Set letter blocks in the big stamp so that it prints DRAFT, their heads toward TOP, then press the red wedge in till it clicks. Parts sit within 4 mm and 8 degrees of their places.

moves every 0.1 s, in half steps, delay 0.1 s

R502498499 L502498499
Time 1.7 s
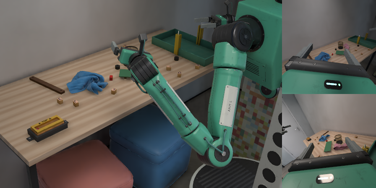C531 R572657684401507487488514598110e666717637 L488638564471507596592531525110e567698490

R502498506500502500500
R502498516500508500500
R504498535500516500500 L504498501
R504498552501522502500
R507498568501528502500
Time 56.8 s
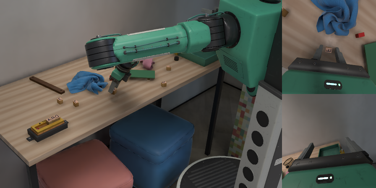C531 R594657740431507572572514568110e648715633 L470715614465592516541500591042e469625523

L502500499
hold
hold
hold
L504498499500500500460
L504496499500500500460
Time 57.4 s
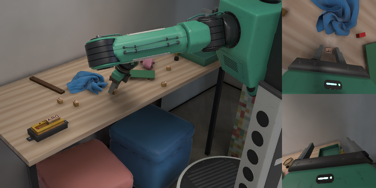C531 R594657740431507572572514568110e648715633 L470716614465592516541500591039e469625524

L502496499500500500472
hold
L502498499
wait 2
L502496499
L502488499
L502474499
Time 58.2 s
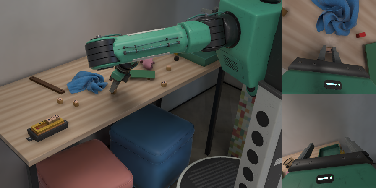C531 R594657740431507572572514568110e648715633 L470715614465592516541500591021e469625523

L501454496500494500500
L495428491500486500500
L487410481498478501500
L478400470498472501500
L469402456500470500500
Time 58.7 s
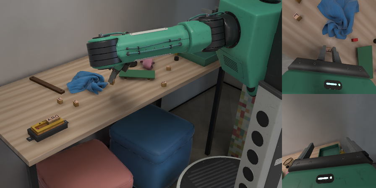C531 R594657740431507572572514568110e648715633 L468699611464593511530500595021e471622518

L459412445500468500500
L448426434500468500500e534488441
Re500498500 L441440424498468501500e538494440
L436454417499468503500e540496441
L435466413501468502500
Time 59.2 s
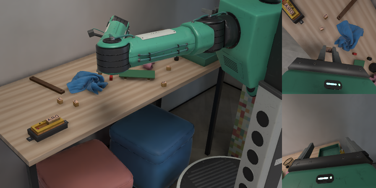C531 R594657740431507572572514568110e648716634 L455679595462593501502500600021e479618504

L434480411500470500500
L431488410498470501500
L431498410498468501500
L431506410501468502500e528498471
L433514409501468502500e520500480
